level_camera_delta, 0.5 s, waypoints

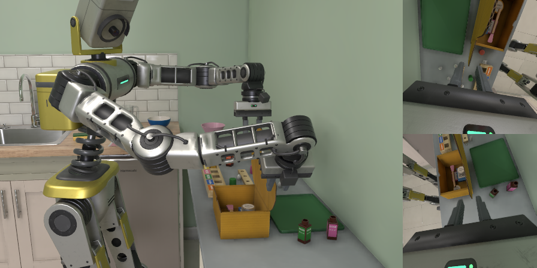R 181 358 908, -5 77 64, 100 0 7, 28. L 160 330 1232, 1 99 -14, -100 0 -8, 28. Base. Camera 1366, 0 25 97, 100 0 0

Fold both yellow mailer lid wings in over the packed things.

R501532526500500500500 L502541495 B500500500
